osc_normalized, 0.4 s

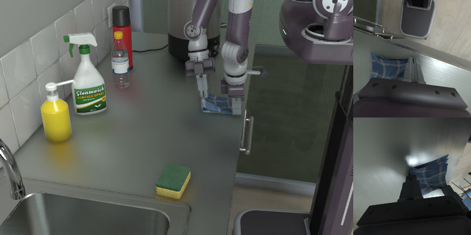R 386 7 22, -19 28 -94, -98 6 21, 4. L 278 109 22, -10 -17 -98, 0 98 -17, 2. Camera 373 1332 709, 7 -86 -51, -100 -9 1

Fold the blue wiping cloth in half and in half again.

[0.000, 0.000, 0.000, 0.000, 0.000, 0.000, 0.88, 0.033, -0.005, 0.003, 0.000, 0.000, 0.000, 1.00]
